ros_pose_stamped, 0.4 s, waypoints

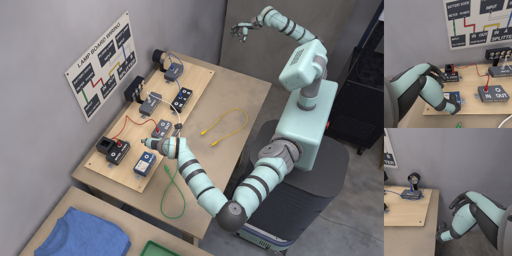R 473 -398 1079, 22 53 -82, 92 -40 -1, 24, tips 13 14 90, 13 65 92, 5 36 62. L 520 328 1084, 23 -51 -83, -91 -41 0, 24, tips 13 -14 91, 14 -65 91, 6 -36 62. Base. Camera 93 855 2120, 26 -51 -82, -89 -45 0
right_pose: {position: {x: 0.4731, y: -0.3979, z: 1.0794}, orientation: {x: -0.797, y: -0.522, z: -0.250, w: 0.171}}
right_gripper: {position: 0.0237}
right_thumb: {thumb_x: 0.0131, thumb_y: 0.0141, thumb_z: 0.0905}
right_index: {index_x: 0.0133, index_y: 0.0647, index_z: 0.0916}
right_middle: {middle_x: 0.0048, middle_y: 0.0363, middle_z: 0.0621}
left_pose: {position: {x: 0.5200, y: 0.3280, z: 1.0840}, orientation: {x: 0.802, y: -0.520, z: 0.248, w: 0.160}}
left_gripper: {position: 0.0236}
left_thumb: {thumb_x: 0.0133, thumb_y: -0.0142, thumb_z: 0.0907}
left_index: {index_x: 0.0136, index_y: -0.0646, index_z: 0.0914}
left_middle: {middle_x: 0.0056, middle_y: -0.0361, middle_z: 0.0622}
base: {forward: 0.0000, left: 0.0000, turn_left: 0.000}

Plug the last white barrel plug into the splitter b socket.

right_pose: {position: {x: 0.5447, y: -0.2979, z: 1.0315}, orientation: {x: -0.688, y: -0.569, z: -0.298, w: 0.337}}
right_gripper: {position: 0.0240}
right_thumb: {thumb_x: 0.0127, thumb_y: 0.0140, thumb_z: 0.0909}
right_index: {index_x: 0.0129, index_y: 0.0649, index_z: 0.0915}
right_middle: {middle_x: 0.0048, middle_y: 0.0369, middle_z: 0.0614}
left_pose: {position: {x: 0.5206, y: 0.3276, z: 1.0838}, orientation: {x: 0.802, y: -0.520, z: 0.248, w: 0.160}}
left_gripper: {position: 0.0238}
left_thumb: {thumb_x: 0.0128, thumb_y: -0.0144, thumb_z: 0.0905}
left_index: {index_x: 0.0129, index_y: -0.0639, index_z: 0.0914}
left_middle: {middle_x: 0.0057, middle_y: -0.0364, middle_z: 0.0616}
